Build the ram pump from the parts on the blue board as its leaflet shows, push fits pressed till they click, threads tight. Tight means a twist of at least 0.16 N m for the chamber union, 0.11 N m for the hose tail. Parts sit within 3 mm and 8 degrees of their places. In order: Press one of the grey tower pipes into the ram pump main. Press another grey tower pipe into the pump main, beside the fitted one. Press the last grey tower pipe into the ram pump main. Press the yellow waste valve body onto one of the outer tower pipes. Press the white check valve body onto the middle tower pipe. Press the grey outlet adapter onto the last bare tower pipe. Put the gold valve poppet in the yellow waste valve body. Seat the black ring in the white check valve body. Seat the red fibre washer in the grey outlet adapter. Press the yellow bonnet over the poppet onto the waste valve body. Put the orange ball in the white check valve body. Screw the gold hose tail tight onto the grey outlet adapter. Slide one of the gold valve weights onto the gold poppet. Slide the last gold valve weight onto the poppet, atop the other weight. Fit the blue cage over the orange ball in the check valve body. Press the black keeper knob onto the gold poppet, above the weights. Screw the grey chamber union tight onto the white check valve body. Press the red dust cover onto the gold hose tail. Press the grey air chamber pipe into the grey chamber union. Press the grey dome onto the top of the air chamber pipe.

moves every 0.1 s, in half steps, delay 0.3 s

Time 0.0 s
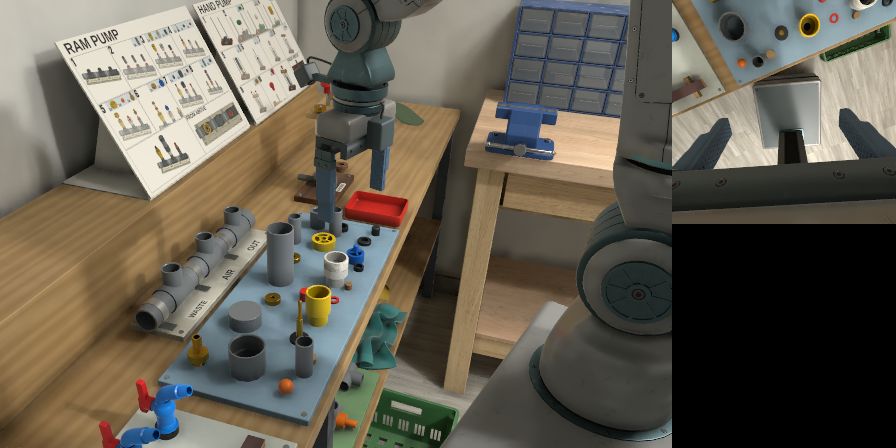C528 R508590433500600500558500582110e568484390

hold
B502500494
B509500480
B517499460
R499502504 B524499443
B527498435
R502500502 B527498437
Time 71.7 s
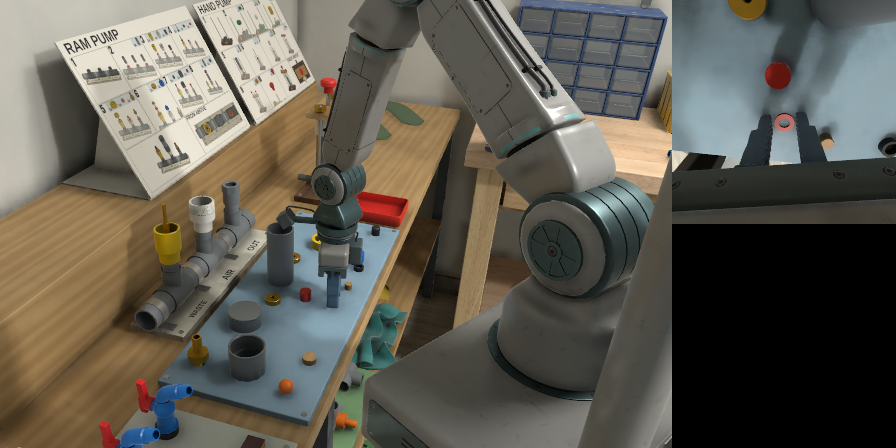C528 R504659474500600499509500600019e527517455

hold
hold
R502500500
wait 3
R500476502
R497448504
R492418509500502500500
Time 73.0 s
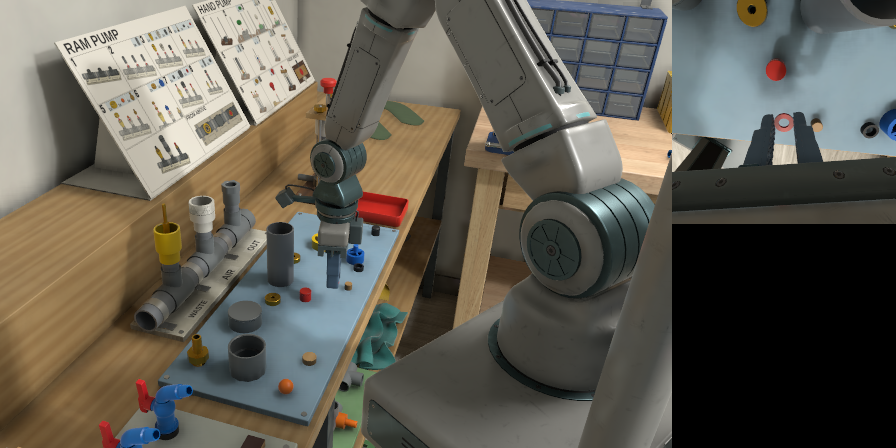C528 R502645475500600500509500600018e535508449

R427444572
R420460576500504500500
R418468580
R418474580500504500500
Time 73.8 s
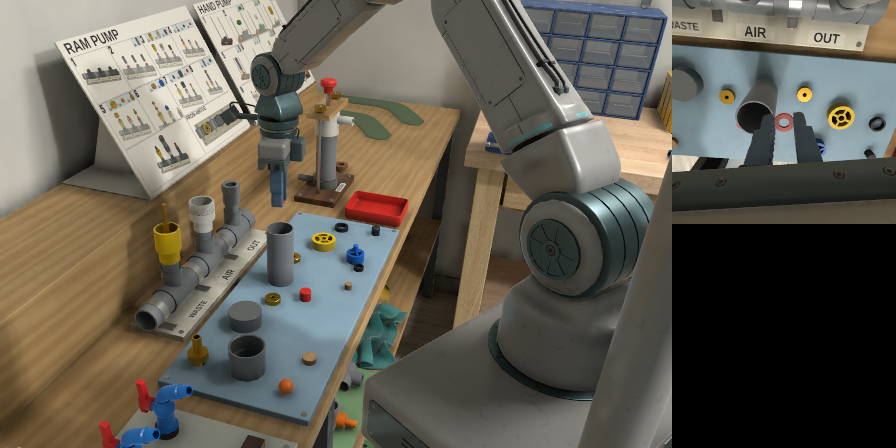C528 R473623503501600499514501599018e529516454

R422492577502502500500
R441510556
R463524536502502502500
R485520515502502502500
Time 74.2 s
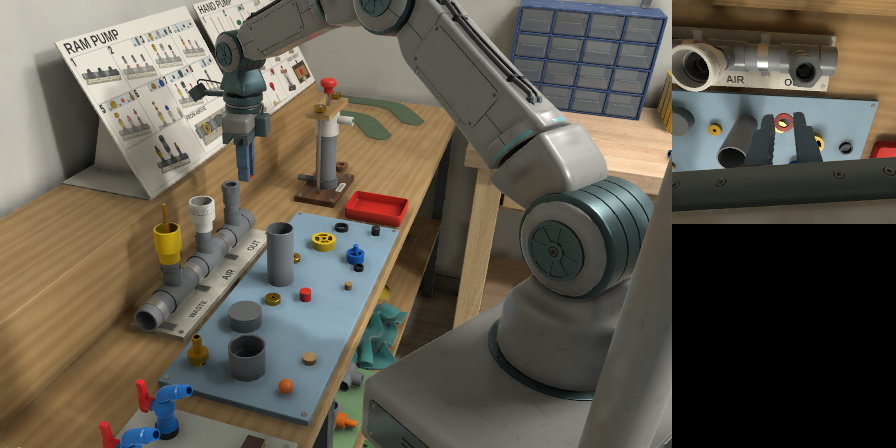C528 R457619518501600499516501599018e518534462

hold
R500500502
hold
hold
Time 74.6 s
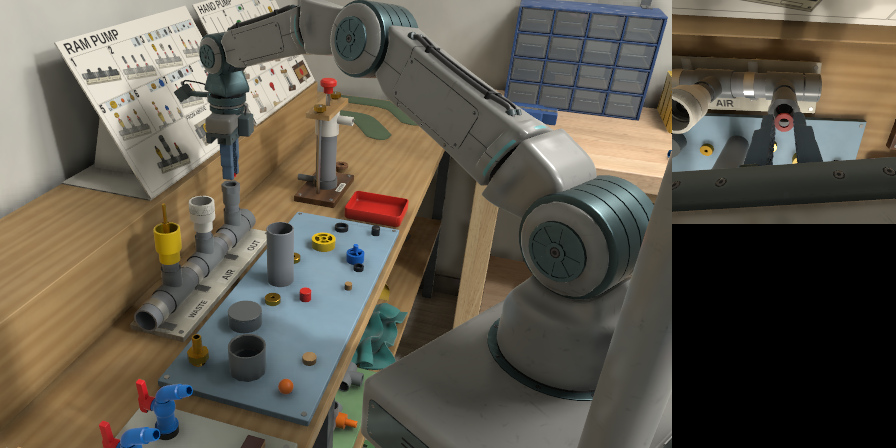C528 R452623523500600499517500598018e514543464

R498512500
R496524499
R496528499
R498520500
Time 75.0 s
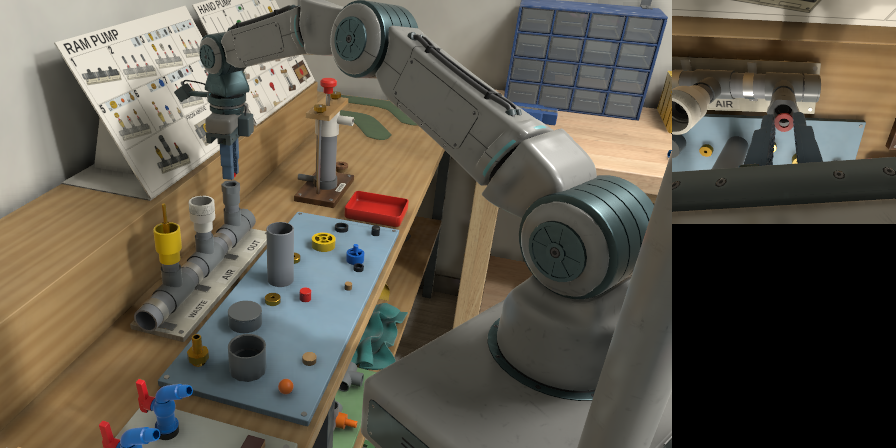C528 R452623523500600500517500598018e514543464

hold
hold
R502502500
R502500500
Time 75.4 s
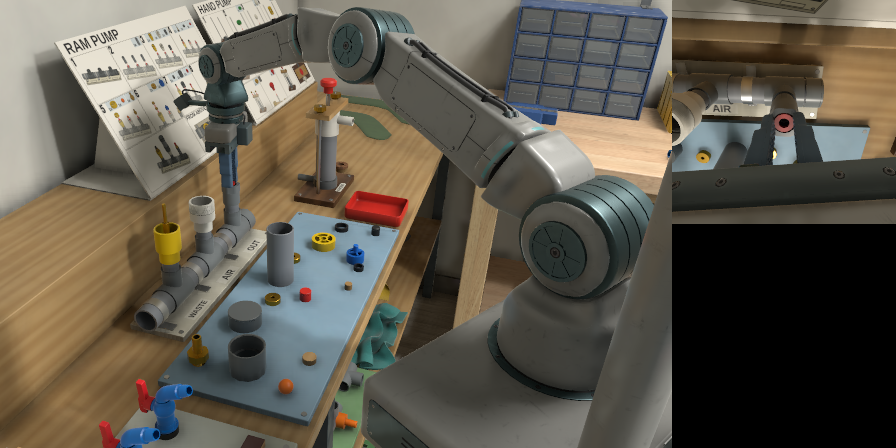C528 R451627523500600500517500598018e513545465

hold
R502500500
hold
hold
R500500500500500500514
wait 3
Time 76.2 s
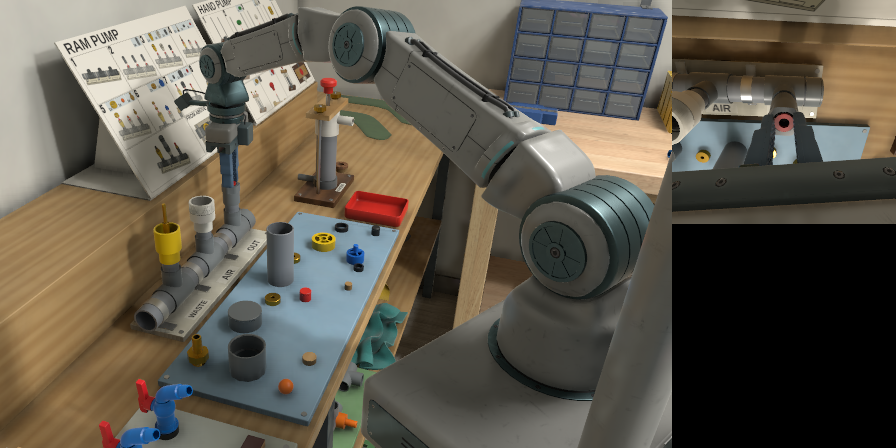C528 R452627523500600500517500598018e514545465

hold
hold
R510480500
R525468499500500500510
R557484499
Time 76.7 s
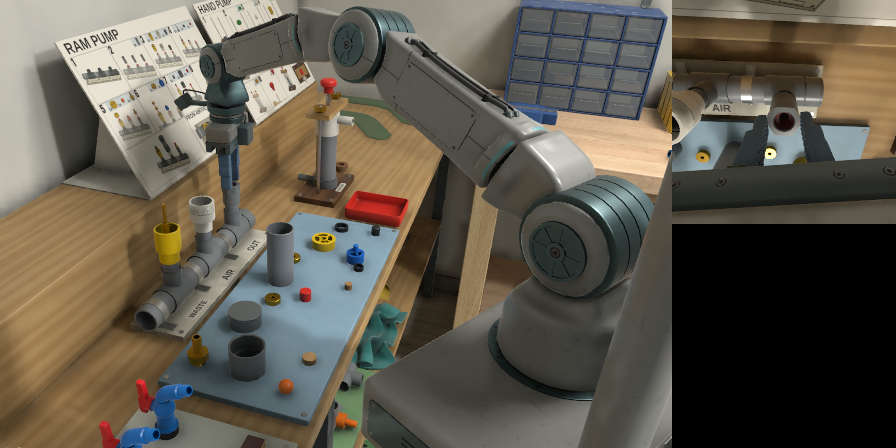C528 R451627523500600500517500598032e514545465

R586520496500500500519
R602548497
R601558495500500500505
R599566494
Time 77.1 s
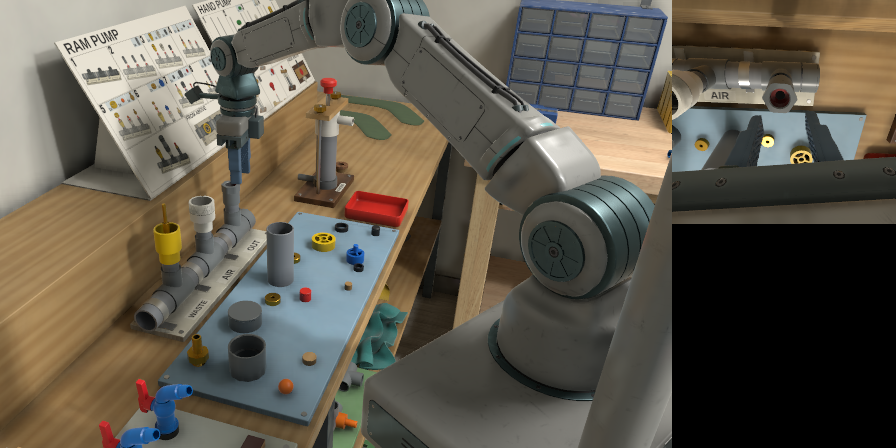C528 R462625522500600500517500598060e520535465

R596566496
R596564498
R590560497
R572550497
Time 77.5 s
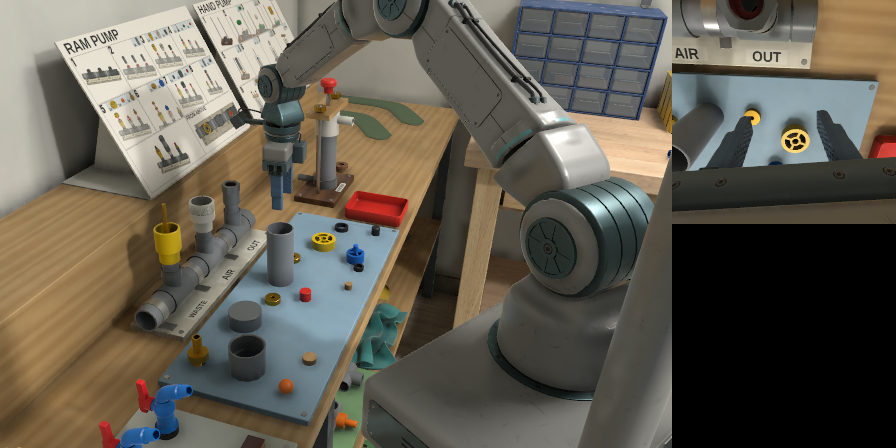C528 R482638522500600500518500598065e530529467

R551536498
R527518499
R510506500
hold
